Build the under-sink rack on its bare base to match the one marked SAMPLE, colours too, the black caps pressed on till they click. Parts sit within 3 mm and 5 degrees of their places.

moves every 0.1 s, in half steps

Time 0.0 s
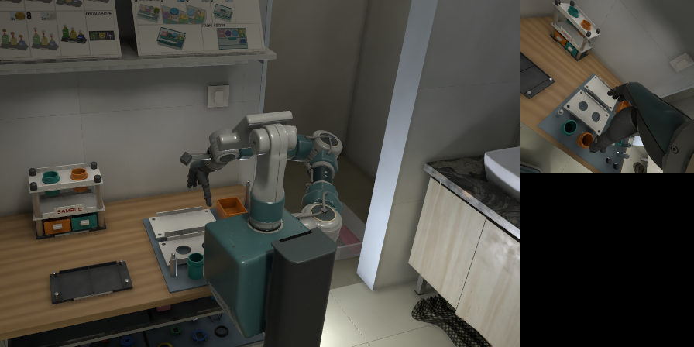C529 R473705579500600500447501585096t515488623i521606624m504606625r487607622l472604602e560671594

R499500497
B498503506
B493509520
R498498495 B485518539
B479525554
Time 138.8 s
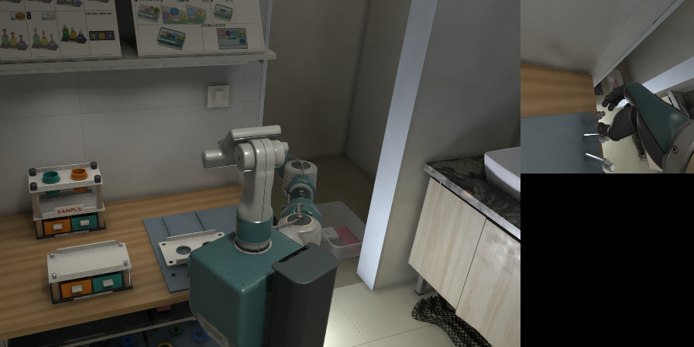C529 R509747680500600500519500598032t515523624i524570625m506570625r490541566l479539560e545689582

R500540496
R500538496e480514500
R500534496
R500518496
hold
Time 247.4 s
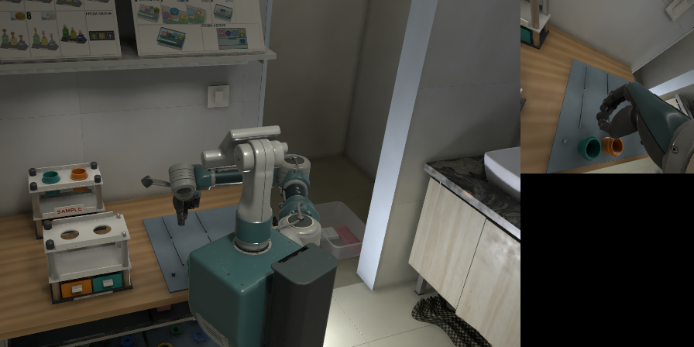C529 R456733588500600500500500600014t515530624i524560625m506560625r490543556l478542551e537685583

R395456481500492500500
R394456483500492500500
R392456482502492501500
R395458481502492501500e403476472
R398460480502494501500e412472467
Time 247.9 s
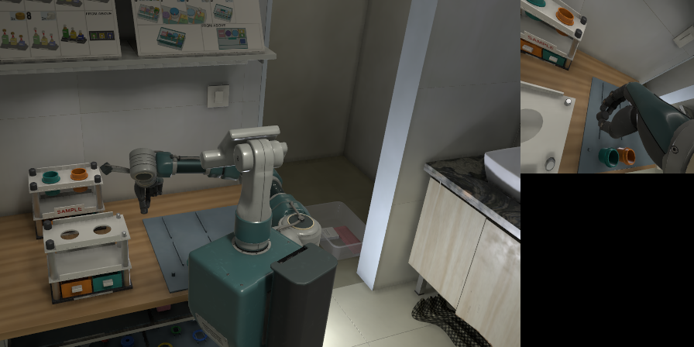C529 R429722584501600500493501600014t515530624i524560625m506560625r490543556l478542551e511680578

R403464483501494503500
R426482486501494503500
R458506491
R486520496
R498514499
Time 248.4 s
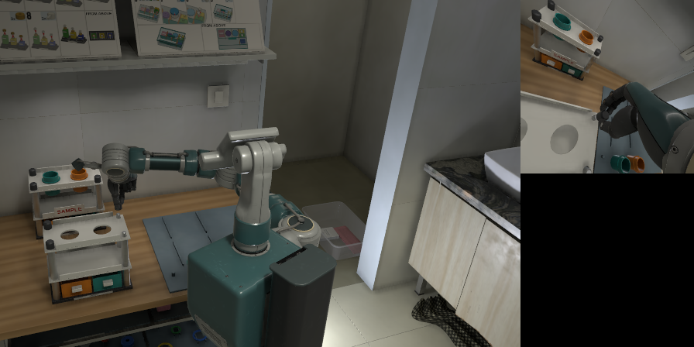C529 R413720582500600500489500599014t515530624i524560625m506560625r490543556l478542551e497678572

hold
R500500496
hold
hold
hold
R502500496
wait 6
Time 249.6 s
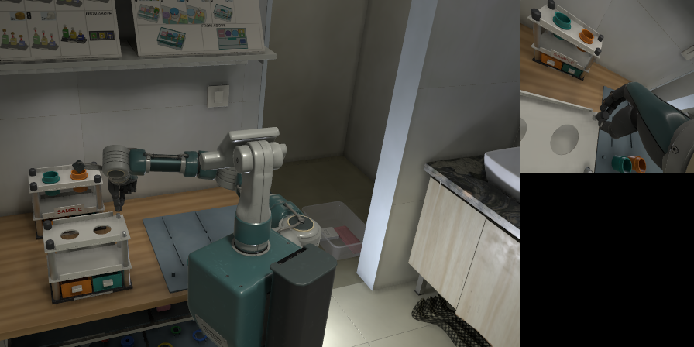C529 R413720582500600500489500599014t515530624i524560625m506560625r490543556l478542551e498679572

R497506497503500499500
R495512496
R497514497503500499500
R499512497503500499500
R501512498
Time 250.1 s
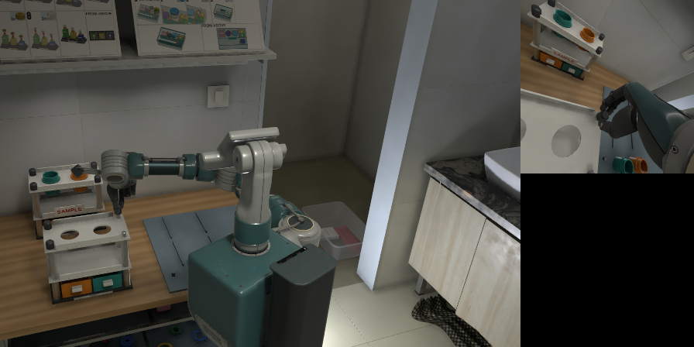C529 R412723582501600502489498599014t515530624i524560625m506560625r490543556l478542551e497680572

R499514497
R499514497
R500516496
R502514496
R502510496
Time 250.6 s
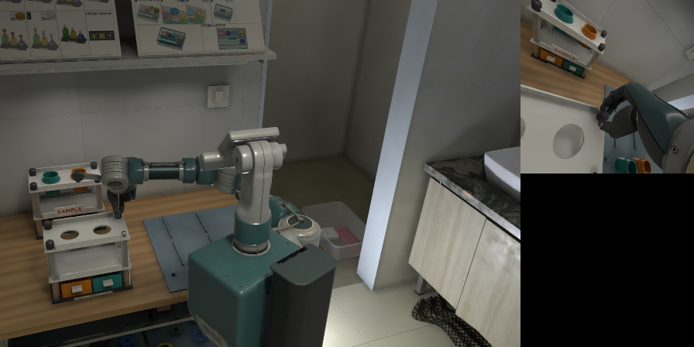C529 R412727582501600502489498599014t515530624i524560625m506560625r490543556l478542551e497682572

hold
hold
R499502497t501515496i498492498m499492496
Rt503527490i497487495m499486493r500500501l500500501
R501504498t505537483i496481492m499481490
R502506496
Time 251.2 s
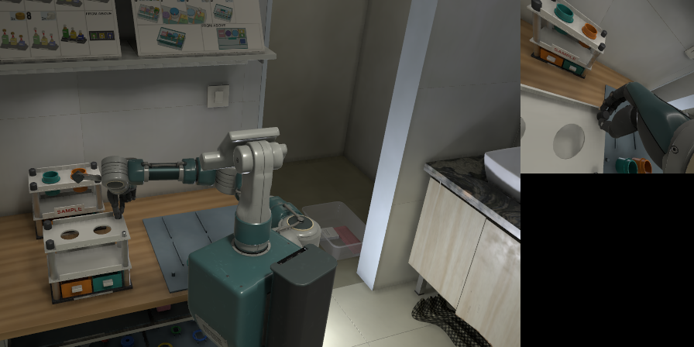C529 R412728582500600502489498599012t515532624i523559625m505559625r490543557l478542552e497682572

R503510497i497481492r500500499l500500499
R503516499t504536483
R503524499
R503526499
hold
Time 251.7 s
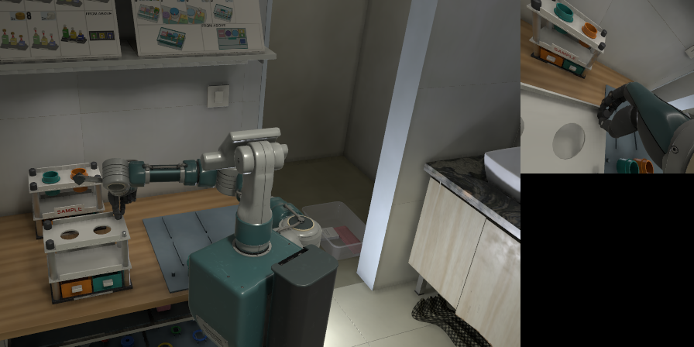C529 R412729582500600503489497599010t516533623i527558625m505558624r490543556l478542551e497684572

hold
R501514498e499498502
R499504497
R499502497
hold
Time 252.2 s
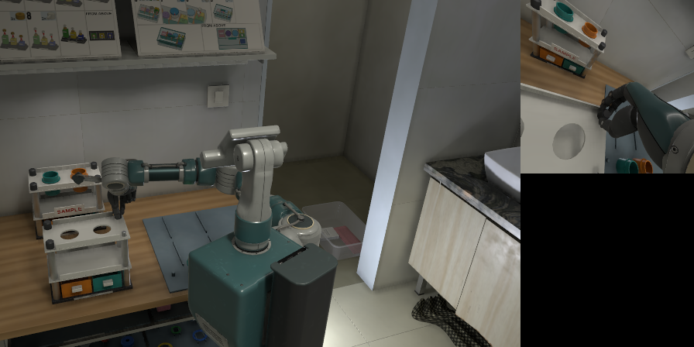C529 R412729582500600502489498599010t516533623i527558625m505558625r490543556l478542551e497682572

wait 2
Rt503527489i495487495m500486494
Rt501510497i498496498m500495498
Rt500499500i501500500m500501500
R502504496t500499500i501501500
Rt500499500i500501500m500502500
Rt500499500i500502500m500502500
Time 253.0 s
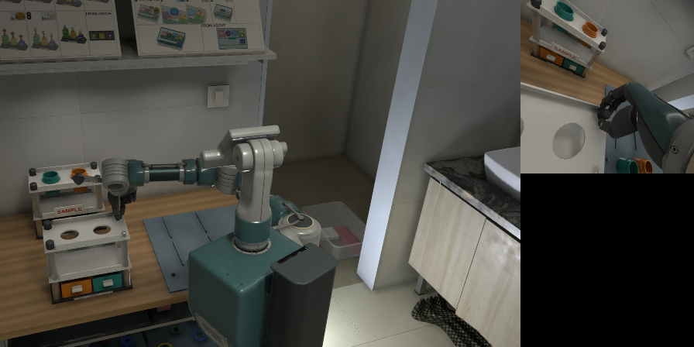C529 R412729582501600502489498599014t516530624i527560625m505560625r490543556l478542551e497682572

Rt500495500i500507500m500506500r500499502l500499501
Rt500490500i500513500m500511500r500497503
Rt500492500i498510500m501509500r500498506l501498505
Rt499496500i497505500r500499504l501499503
Rr500500503l501499503
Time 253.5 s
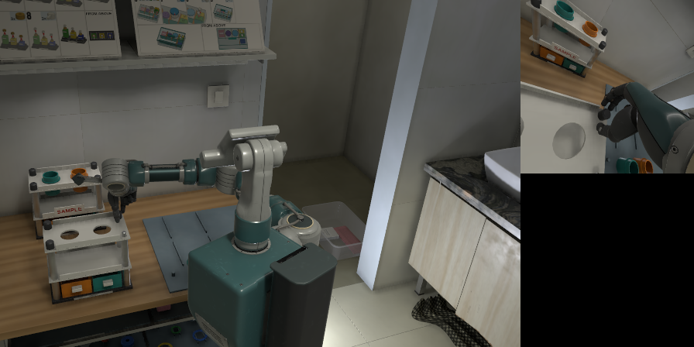C529 R412729582501600502489498599035t515522624i525572625m506571625r490540561l478540555e497683572

Rt500501500r500500502l501499504
R501494498r500500502
R501472498r500500502l500500503
R507450499r500500502
R536452502500504500500r500500502
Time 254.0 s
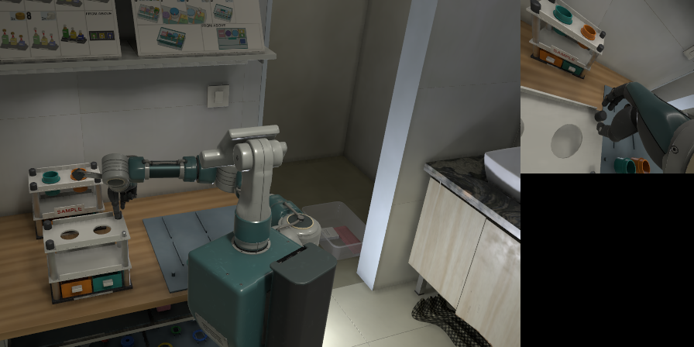C529 R413724582500600502489498599034t515523624i524572625m506571625r490540564l479539559e497680572

R572474509500506500500
R599502514500508500500e585504536
R607522515500510500500e592514535
R607534515500510500500e594516529
R605536514498510499500
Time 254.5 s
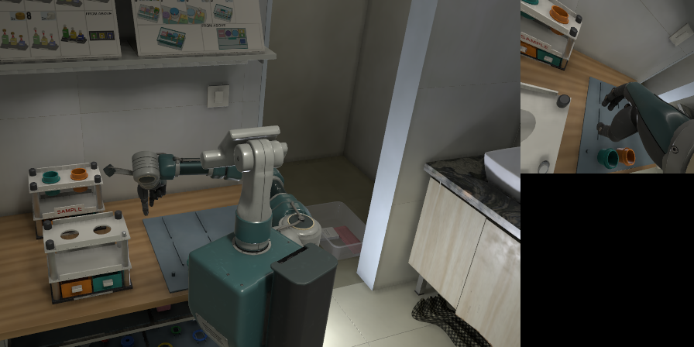C529 R436725586499600502497498600034t515523624i524572625m506571625r490540566l479539559e518681580

R607540513498510499500
R609534516498510499500
R609534516501510498500
R609534516501510498500
R607536513498510499500e602506491
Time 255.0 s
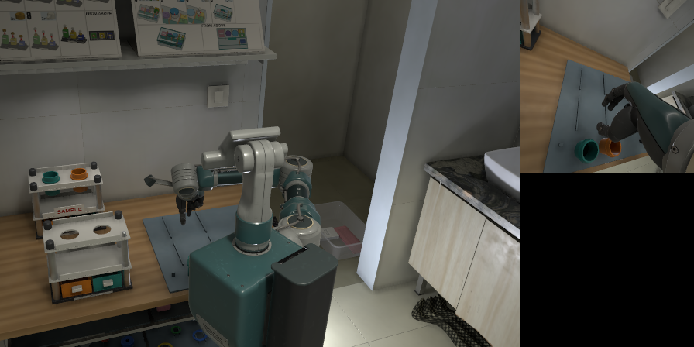C529 R464734591500600502505498600034t515523624i524572625m506571625r490540566l479539559e544687582

R607536515498510499500
R607534515500510500500
R609534516500510500500
R609534516498510499500
R609536516498510499500
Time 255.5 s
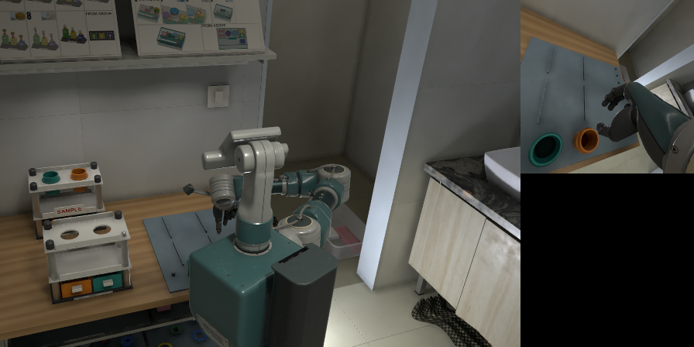C529 R492744595500600501514500599034t515523624i524572625m506571625r490540566l479539559e571688576

R607536515500510500500
R607534515501510498500
R607534515501510498500
R609534516500510500500
R609534516500510500500
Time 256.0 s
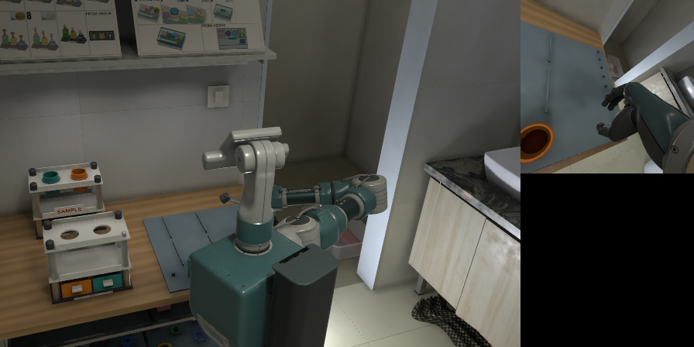C529 R520753600500600500523500597034t515523624i524572625m506571625r490540566l479539559e594686561

R607536515500510500500
R597540513500508500500
R582542511500508500500
R551540507
R521536502
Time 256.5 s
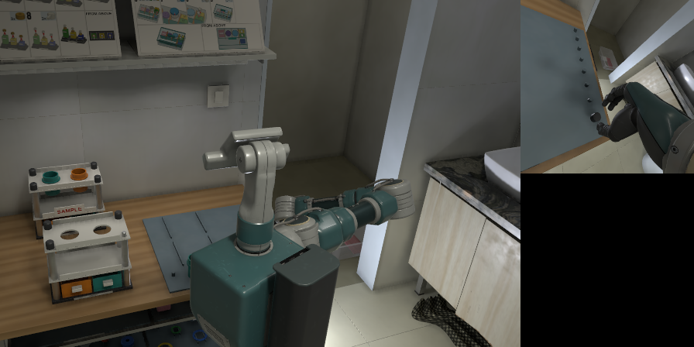C529 R543763603500600500530500596034t515523624i524572625m506571625r490540566l479539559e606681549

R503522499
hold
R499500497
hold
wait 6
R498498499
